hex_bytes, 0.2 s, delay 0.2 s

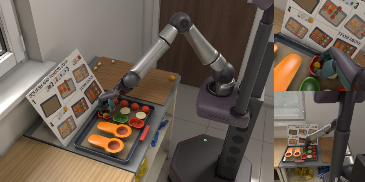R -147 1045 1110, -10 97 -24, -93 0 38, 18, tips 15 23 124, 15 68 126, 7 44 71, -10 40 64, -21 40 57. Base. Camera 1080, 1 63 78, 100 -1 0

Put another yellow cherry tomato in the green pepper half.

81F80375E800800800D18800800800800800800800800800800800800800800800800800800
